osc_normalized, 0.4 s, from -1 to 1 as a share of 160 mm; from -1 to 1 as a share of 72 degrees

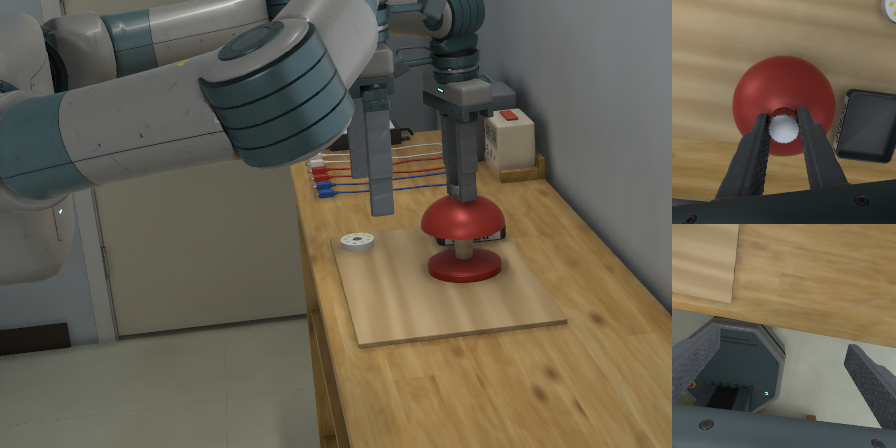R 498 -212 1021, 0 0 -100, 0 -100 0, 128. L 677 100 893, 1 0 -100, -23 97 0, 29. Camera 320 -1409 1423, 10 93 -35, 99 -14 -8

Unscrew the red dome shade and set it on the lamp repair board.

[0.000, 0.000, 0.000, 0.000, 0.000, 0.000, -1.00, 0.000, 0.002, 0.001, 0.002, -0.004, 0.241, 1.00]
